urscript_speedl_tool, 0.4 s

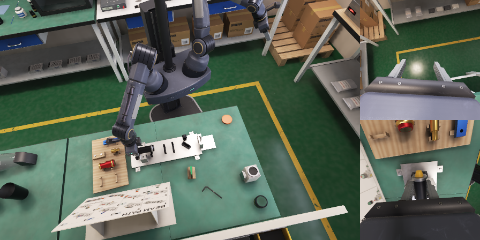R -283 964 378, 0 100 -1, -19 0 98, 33. L 454 794 1007, 54 84 3, -7 8 -99, 74. Base. Camera 1049, -5 87 49, 100 6 0

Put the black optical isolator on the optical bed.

speedl(in_tool([0.002, 0.000, 0.013, -0.01, 0.06, 0.00]), a=5) # right
rq_move(254) # right
speedl(in_tool([0.000, 0.000, 0.000, 0.00, 0.00, 0.00]), a=5) # left
rq_move(83) # left
set_base([0.000, 0.000, 0.000])
